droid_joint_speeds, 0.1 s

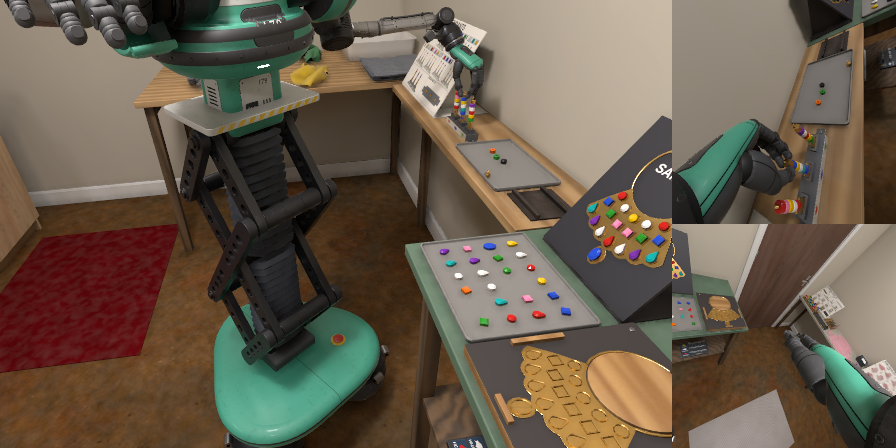R joints 66 111 -33 127 103 -76 25, 342 -378 1263, 0 0 -100, 100 0 0, 30, tips 55 104 74, 27 143 97, 5 153 102, -18 145 97, -40 123 85. L joints -48 32 72 84 87 -70 -59, 107 688 918, 0 0 -100, -100 -8 0, 7, tips 15 -34 124, 21 -58 125, 4 -53 125, -13 -51 122, -27 -54 109. Torso joints 353. Base. Camera 799 -507 1334, -62 57 -55, 70 72 -4

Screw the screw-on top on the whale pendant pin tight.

[0.01, 0.01, -0.01, 0.00, 0.01, 0.01, -0.01, 0.69, 0.000, 0.000, 0.000, 0.000, 0.000, 0.000, 0.000, 0.000, 0.000, 0.000, 0.000, 0.000, 0.000, 0.000, 0.000, 0.06, 0.25, -0.03, -0.36, 0.23, -0.38, -0.69, 1.00, 0.000, 0.000, 0.000, 0.000, 0.000, 0.000, 0.000, 0.000, 0.000, 0.000, 0.000, 0.000, 0.000, 0.000, 0.000, 0.000, 0.000, 0.000, 0.00]
